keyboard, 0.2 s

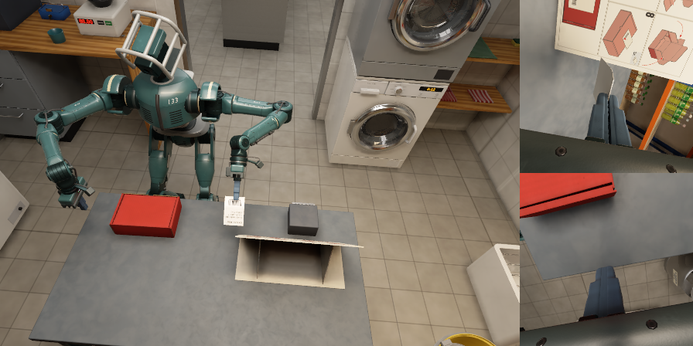R -632 1048 687, 1 100 1, -4 1 -100, 0. L -46 995 713, -4 61 -79, -4 -79 -61, 0. Base. Camera 1194, 3 76 64, 100 -4 0

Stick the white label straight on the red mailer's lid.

L> a53 s9
